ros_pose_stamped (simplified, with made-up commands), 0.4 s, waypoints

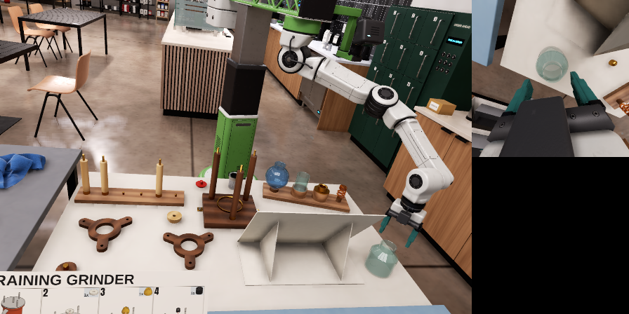R 924 157 165, -1 -1 -100, -91 -42 1, 78. Base. Camera 1431 -754 818, -79 41 -47, 38 91 15
pose: {position: {x: 0.9243, y: 0.1572, z: 0.1647}, orientation: {x: 0.843, y: -0.538, z: -0.001, w: 0.004}}
gripper: {position: 0.0780}
base: {forward: 0.0000, left: 0.0000, turn_left: 0.000}

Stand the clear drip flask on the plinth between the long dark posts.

pose: {position: {x: 0.9181, y: 0.1583, z: 0.1095}, orientation: {x: 0.842, y: -0.539, z: -0.001, w: -0.002}}
base: {forward: 0.0001, left: 0.0000, turn_left: 0.000}
